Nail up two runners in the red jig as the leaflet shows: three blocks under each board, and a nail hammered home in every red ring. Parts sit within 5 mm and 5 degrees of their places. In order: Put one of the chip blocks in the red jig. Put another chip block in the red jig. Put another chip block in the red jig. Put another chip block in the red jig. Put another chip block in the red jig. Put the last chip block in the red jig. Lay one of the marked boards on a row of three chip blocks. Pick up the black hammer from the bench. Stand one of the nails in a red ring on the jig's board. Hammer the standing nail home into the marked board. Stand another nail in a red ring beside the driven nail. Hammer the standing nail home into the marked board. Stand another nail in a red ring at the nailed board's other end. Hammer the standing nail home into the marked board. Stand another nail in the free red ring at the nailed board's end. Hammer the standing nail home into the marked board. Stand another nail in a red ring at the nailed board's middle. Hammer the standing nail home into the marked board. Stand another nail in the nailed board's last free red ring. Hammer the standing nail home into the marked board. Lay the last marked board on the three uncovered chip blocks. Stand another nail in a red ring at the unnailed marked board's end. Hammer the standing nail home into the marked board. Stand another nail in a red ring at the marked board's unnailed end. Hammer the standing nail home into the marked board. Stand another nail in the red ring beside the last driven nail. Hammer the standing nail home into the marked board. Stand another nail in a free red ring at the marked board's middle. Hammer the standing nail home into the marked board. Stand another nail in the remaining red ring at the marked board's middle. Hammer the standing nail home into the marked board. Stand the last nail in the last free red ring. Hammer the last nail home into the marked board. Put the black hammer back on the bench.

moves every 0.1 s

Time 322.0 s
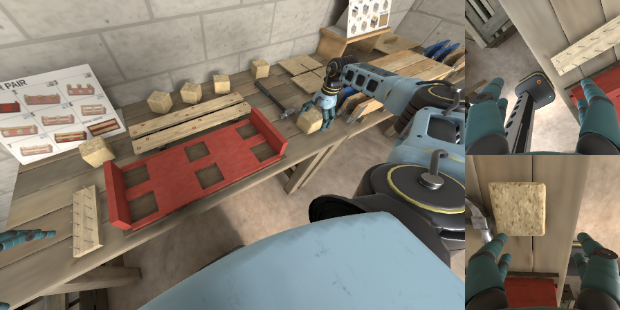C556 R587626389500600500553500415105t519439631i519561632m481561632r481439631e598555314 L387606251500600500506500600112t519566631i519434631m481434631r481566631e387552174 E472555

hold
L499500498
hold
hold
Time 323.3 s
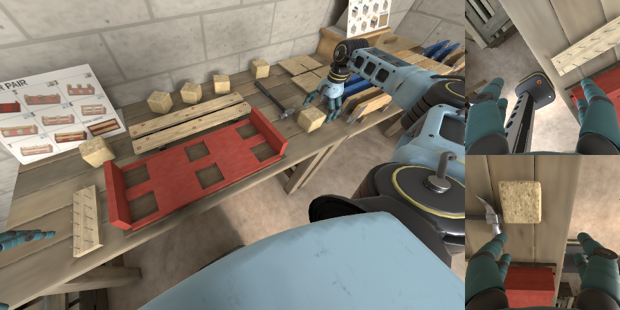C556 R587614389500600500553500415106t519439631i519561631m481561632r481439631e599552313 L387606251500600500507500600112t519566631i519434631m481434631r481566631e387552175 E472555

L500499499
hold
hold
R501499501501501499500
R506498514504501493500
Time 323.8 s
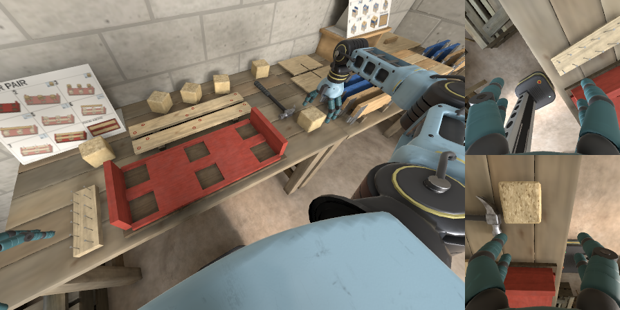C556 R588614389501600501553500415106t519439631i519561631m481561632r481439631e599552313 L387606251500600500507500600112t519566631i519434631m481434631r481566631e387552174 E472555

R512494532509501484500
R515488546513501477500
R514484546514501476500
R509486532511500482500
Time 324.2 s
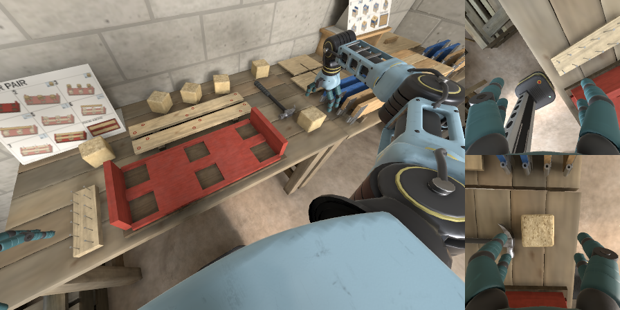C556 R593610404524596513551499414106t519439631i519561631m481561632r481439631e592553320 L387606251500600500507500600112t519566631i519434631m481434631r481566631e387552174 E472555

R504491515507500490500
hold
hold
hold
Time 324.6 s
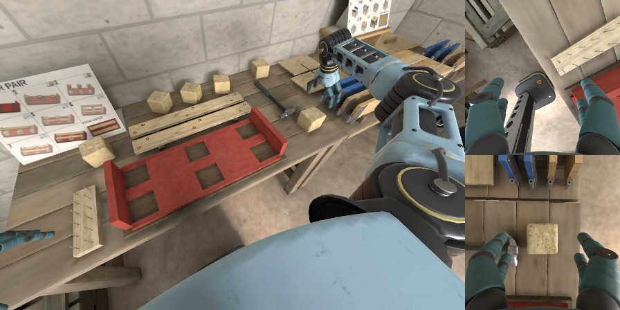C556 R593609407529594518551500414106t519439631i519561631m481561632r481439631e590553321 L387606251500600500507500600112t519566631i519434631m481434631r481566631e387552174 E472555

hold
hold
R500512499
R501526499
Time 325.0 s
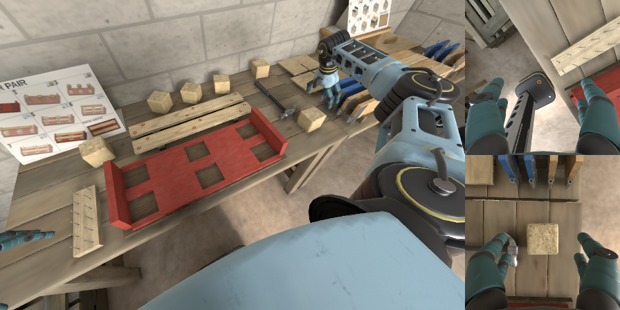C556 R593611407529594518552500414106t519439631i519561631m481561632r481439631e590553321 L387606251500600500507500600112t519566631i519434631m481434631r481566631e387552174 E472555

R501539499
R501541499
R500529499
hold
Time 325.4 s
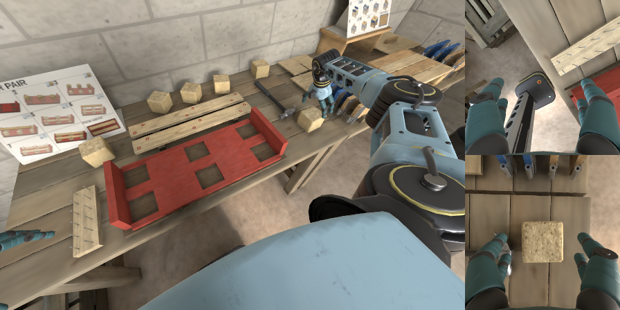C556 R594623407530594517552500414106t519439631i519561631m481561632r481439631e587557322 L387606251500600500507500600112t519566631i519434631m481434631r481566631e387552174 E472555

R500502499
hold
hold
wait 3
R500499499
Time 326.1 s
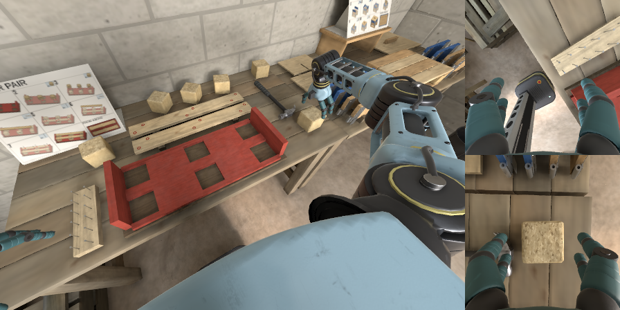C556 R594624407529594518552500414106t519439631i519561631m481561632r481439631e587558322 L387606251500600500507500600112t519566631i519434631m481434631r481566631e387552174 E472555

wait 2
R500509499
R501518498
R501527498
R500530499
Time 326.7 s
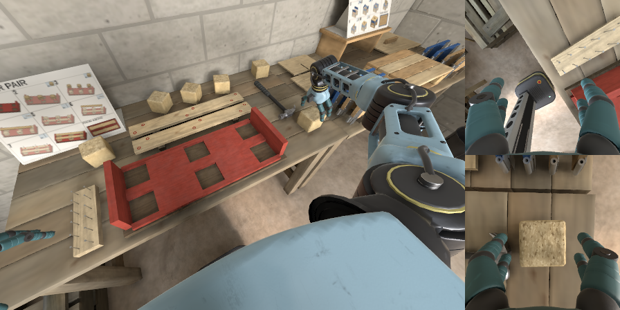C556 R594629407529594517551500414106t519439631i519561631m481561632r481439631e586560323 L387606251500600500507500600112t519566631i519434631m481434631r481566631e387552174 E472555

R500531499
R500529499
R500520498
hold
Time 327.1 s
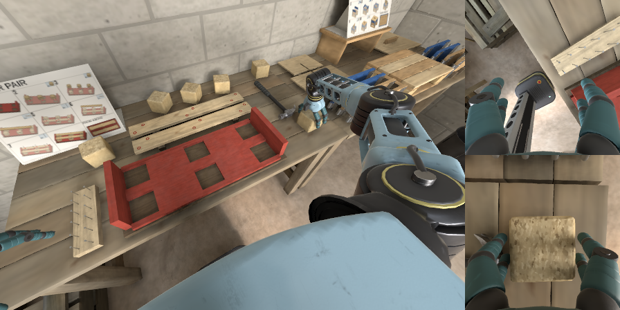C556 R594639407529594517551500414106t519439631i519561631m481561632r481439631e582564324 L387606251500600500507500600112t519566631i519434631m481434631r481566631e387552174 E472555

hold
R500499499t500504500i500496500m500496500r500504500
hold
Rt500504500r500504500
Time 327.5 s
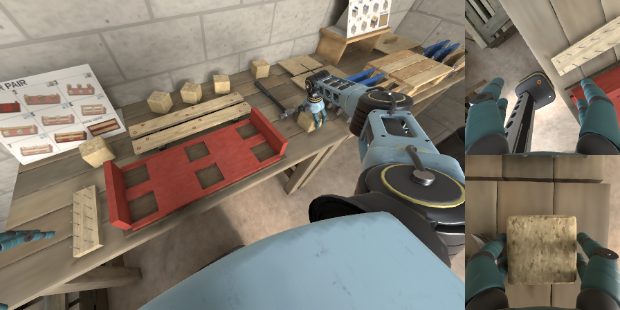C556 R594640407529594518551500414100t519442631i519558632m481558632r481442631e582564324 L387606251500600500507500600112t519566631i519434631m481434631r481566631e387552174 E472555

Rt500504500i500496500m500496500r500504500
Rt500504500r500504500
Rt500504500i500497500m500497500r500504500
Rt500504500i500497500m500497500r500504500
Rt500504500i500497500m500497500r500504500
Rt500499500i500497500m500497500r500504500
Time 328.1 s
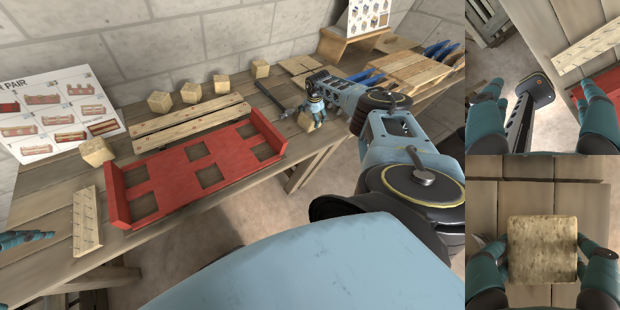C556 R594640407529594518552500414088t519448631i519553632m481553632r481448631e582564324 L387606251500600500507500600112t519566631i519434631m481434631r481566631e387552174 E472555

Rt500500499i500501500m500501500r500501500
Rt500511501i500484501m500484501r500516501
Rt500523500i500466499m500466499r500534498
Rt500531498i500454494m500454494r500546493
Ri500455493
Rr500545492
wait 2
R500490499
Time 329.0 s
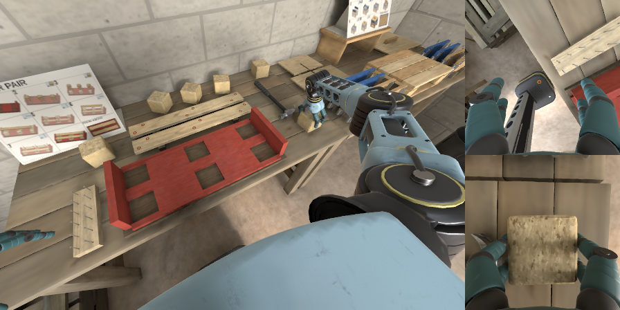C556 R594640407529594518552500414083t519450631i519550632m481550632r481450631e582564324 L387606251500600500507500600112t519566631i519434631m481434631r481566631e387552174 E472555

R500480499
R500462499
R500447498
R499437498
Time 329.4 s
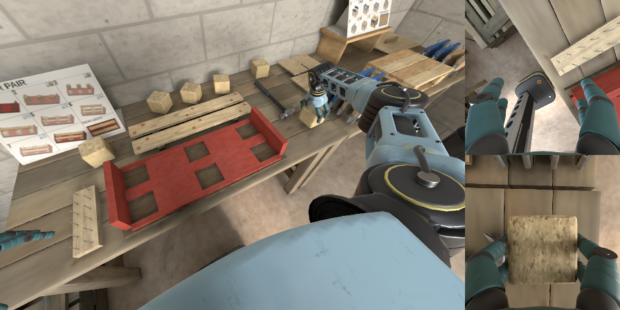C556 R594630407529594518552500414083t519450631i519550632m481550632r481451631e586560322 L387606251500600500507500600112t519566631i519434631m481434631r481566631e387552174 E472555

R498435497
R491444492
R481456485
R468473476
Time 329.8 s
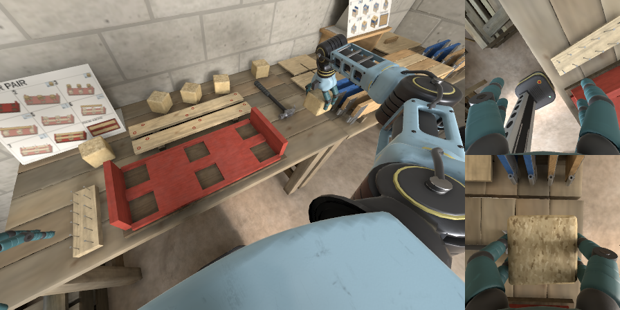C556 R591611405529594518552500414083t519450631i519550632m481550632r481451631e591554320 L387606251500600500507500600112t519566631i519434631m481434631r481566631e387552174 E472555

R458486468500501500500
R451495463
R448498461
R447499460499501501500
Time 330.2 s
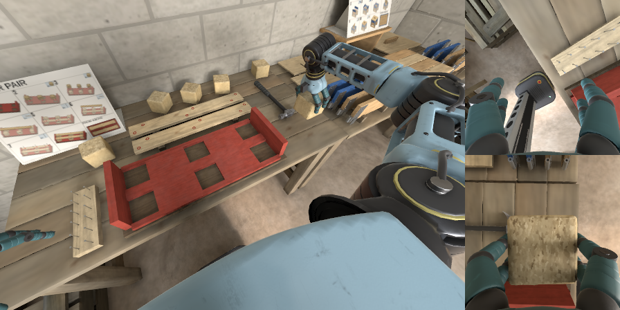C556 R576608393530594518551501414083t519450631i519550632m481550632r481451631e596553316 L387606251500600500507500600112t519566631i519434631m481434631r481566631e387552174 E472555

R448499460
R448499460e497498504
R448499460499501500500
R447499460
